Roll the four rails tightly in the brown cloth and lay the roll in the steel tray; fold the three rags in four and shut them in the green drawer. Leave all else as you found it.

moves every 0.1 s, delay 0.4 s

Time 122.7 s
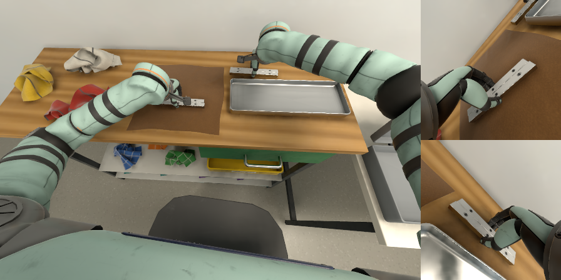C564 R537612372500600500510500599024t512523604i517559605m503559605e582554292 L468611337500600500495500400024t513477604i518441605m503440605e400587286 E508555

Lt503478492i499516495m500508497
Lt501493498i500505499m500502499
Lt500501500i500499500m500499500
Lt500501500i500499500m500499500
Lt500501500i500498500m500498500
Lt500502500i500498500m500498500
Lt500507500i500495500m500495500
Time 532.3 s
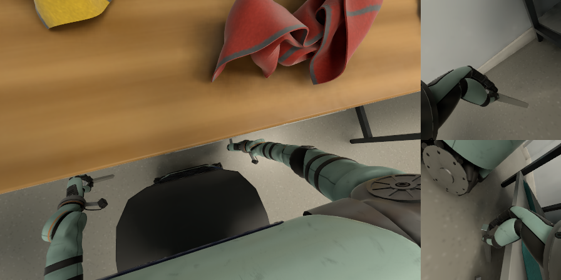C581 R559724258514598514401514503003t511529604i514551605m505538553e582606241 L408667222500600500554500416002t512467603i517455604m503449606e440587141 E485555

R502498500500502500500
R504498501500504500500t503514495
R504498501500505500500
R504499501501505500500
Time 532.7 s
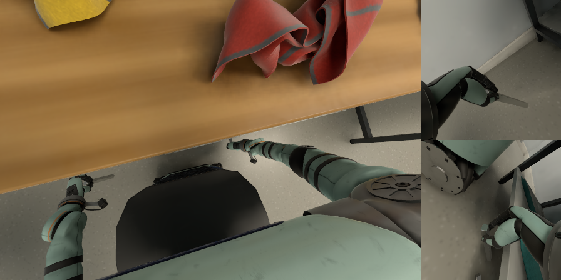C581 R559724259514598513401514506003t511528604i514550605m505538553e582606241 L408667222500600500554500416002t512467603i517455604m503449606e440587141 E485555

R504499502501505500500
R505498502500505500500t505514495
R506498501500505499500
R505498501500505499500
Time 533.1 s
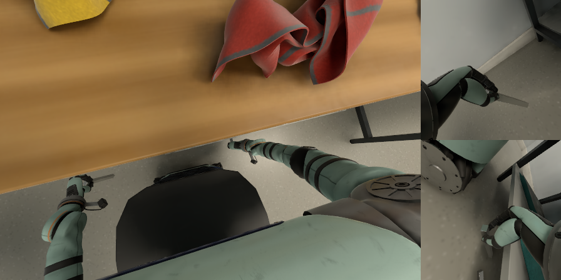C581 R560724259515598512402513513003t511528604i514550605m505538553e582606240 L408667222500600500554500416002t512467603i517455604m503449606e440587141 E485555

R505498499500504500500
R505498498
R505498498
R506499497
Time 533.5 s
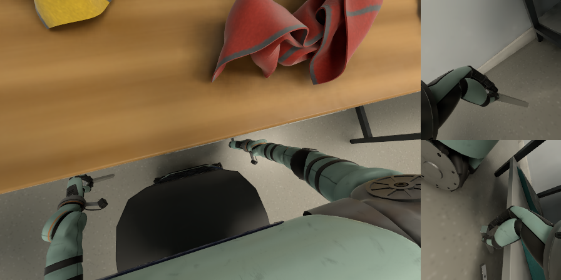C581 R562724260516598511403514519003t511528604i515550605m505538553e583606239 L408667222500600500554500416002t512467603i517455604m503449606e440587141 E485555

R506499497t506515495i501487495
R505498497500501500500
R506498497
R506498496
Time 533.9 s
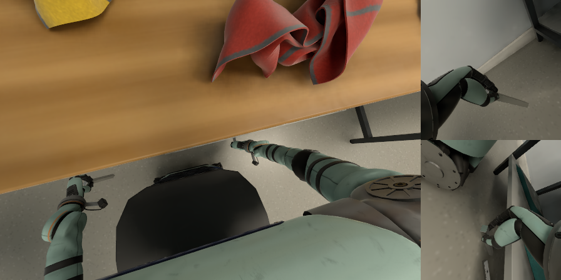C581 R565724259516598511403514521003t511528604i515550605m505538553e583606238 L408667222500600500554500416002t512467603i517455604m503449606e440587141 E485555

R505498496
R505498497
R506498498500501500500
R506499498
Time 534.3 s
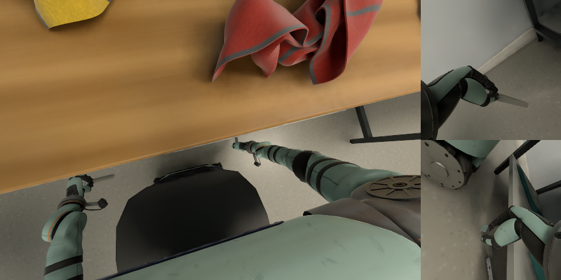C581 R567724258516598511403514522003t513528604i514550604m505538553e584606237 L408667222500600500554500416002t512467603i517455604m503449606e440587141 E485555

R504499498
hold
hold
R500498500
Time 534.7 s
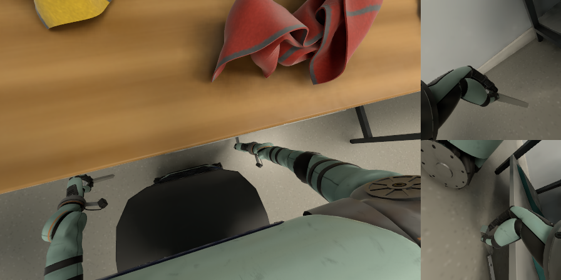C581 R570724257516598511404513523004t513527604i514550604m505538553e585606236 L408667222500600500554500416002t512467603i517455604m503449606e440587141 E485555

hold
hold
R495498501500503499500
R491498503500504499500
R491498503500505500500
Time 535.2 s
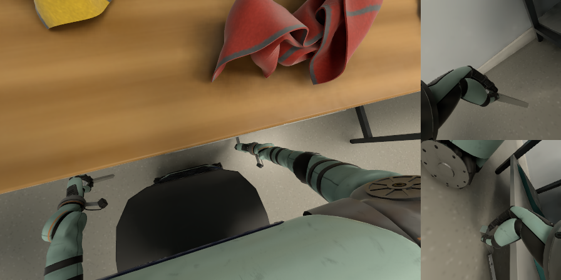C581 R570724256516598511404514523004t512527604i514550604m505538553e585606236 L408667222500600500554500416002t512467603i517455604m503449606e440587141 E485555

R491498503500505500500t506516495i502488496
R490498503500505500500
R490498503500505500500
R493499502500505500500
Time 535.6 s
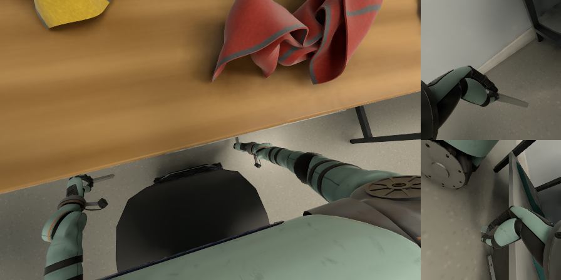C581 R567724257517598509405514528004t513527604i514550604m505538553e585606236 L408667222500600500554500416002t512467603i517455604m503449606e440587141 E485555

R496499503501506500500
R498498503501506500500
R498498503500506500500
R498498503500506500500
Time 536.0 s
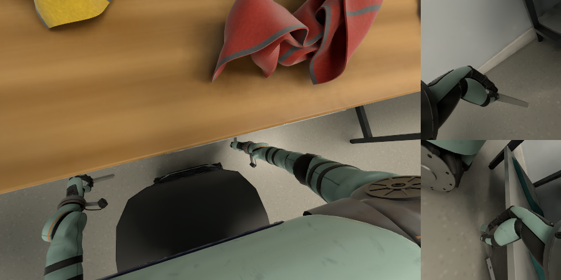C581 R564724259518598508407514534003t514528604i514550605m505538553e585606235 L408667222500600500554500416002t512467603i517455604m503449606e440587141 E485555

R498498502500506500500
R501499501500505500500
R504499500500504500500
R506498500500503499500 Lt499490496
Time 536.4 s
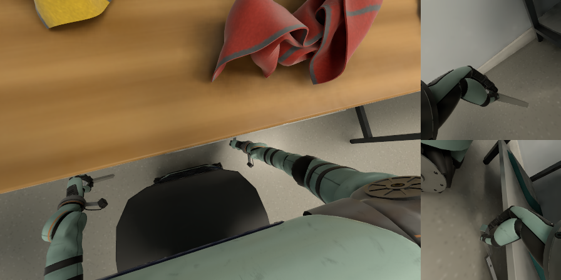C581 R563724260518598507411514543003t514528604i514550605m505538553e584607233 L408667222500600500554500416002t512467603i517455604m503449606e440587141 E485555

R506498500500503499500
R506498500500503500500
R506498500500503500500
R504499500
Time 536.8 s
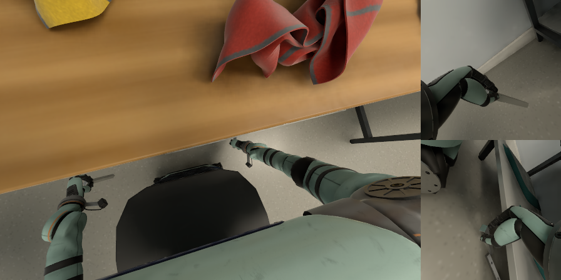C581 R563724260518598505413514548004t514528604i514550605m505538553e583607233 L408667222500600500554500416002t512467603i517455604m503449606e440587141 E485555

hold
hold
R500498500500501500500
hold
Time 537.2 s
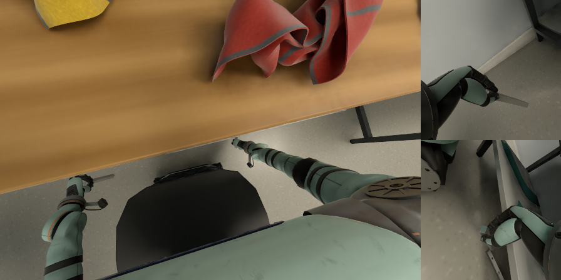C581 R566724260519598505415514551004t513527605i515550605m505538553e584606232 L408667222500600500554500416002t513467603i517455604m503449606e440587141 E485555

R502498498t507516494
R505498497
R506499497
R505499497
R504498497
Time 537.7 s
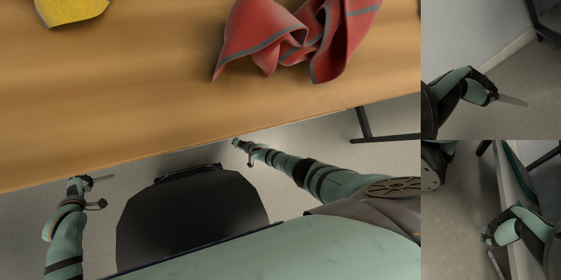C581 R566724260519598505415514552004t513527605i515550605m505538553e584607232 L408667222500600500554500416002t513467603i517455604m503449606e440587141 E485555

R505498497
R505498497
R505498497
R505498497
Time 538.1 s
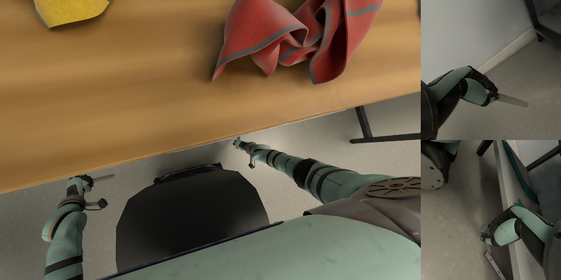C581 R568724259519598505415514552004t514528604i515550605m505538553e585606231 L408667222500600500554500416002t513467603i517455604m503449606e440587141 E485555

R505499497
R505499498
R505498498
R506498497
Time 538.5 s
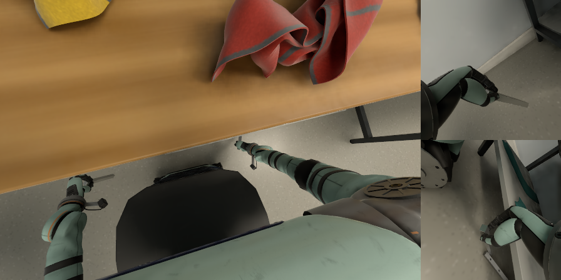C581 R570724258519598505415514552004t514528604i515550605m505538553e586606231 L408667222500600500554500416002t513467603i517455604m503449606e440587141 E485555

R506498497
R505498498
R505498498
hold
